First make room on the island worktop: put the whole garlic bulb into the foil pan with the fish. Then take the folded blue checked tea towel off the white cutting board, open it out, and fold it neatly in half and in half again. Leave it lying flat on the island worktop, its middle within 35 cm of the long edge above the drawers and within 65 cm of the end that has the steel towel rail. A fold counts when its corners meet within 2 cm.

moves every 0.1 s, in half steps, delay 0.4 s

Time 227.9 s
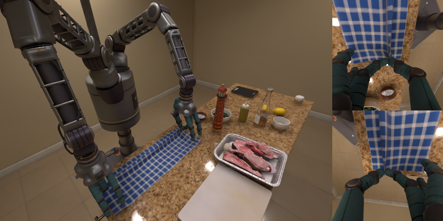C532 R413676362490599510569514429000t500474730i537624732m500502732r463624732e401485389 L521676470491599510431486571000t500518732i537376732m500491735r463376732e492506527

R514516486478500477500 L514520486476500478500
R513512487478500480500 L511514486478500480500
R505506494486500486500 L505506494486500486500
R499500504493500492500 L497500503491500492500
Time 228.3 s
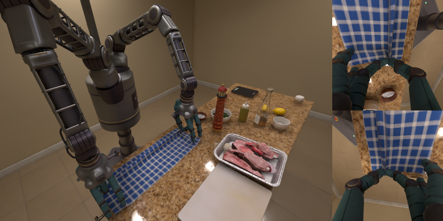C532 R414680361491599509569513429000t500474730i537624732m500502732r463624732e401488387 L522679469492599509431487571000t500518732i537376732m500491735r463376732e493508526

R487496513 L488494511
R481494521 L481494521
R478496524 L478496524
R481496521 L478498521
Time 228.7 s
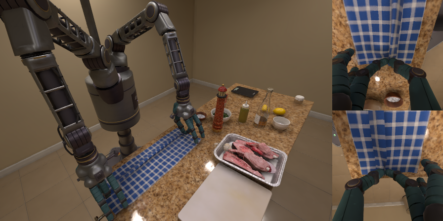C532 R417683358505600495569493428000t500474730i537624732m500502732r463624732e399488387 L525683466505600495430507571000t500518732i537376732m500491735r463376732e489504525

R487498513 L486498512
L496496505503500500500
R497498503500500500500
hold
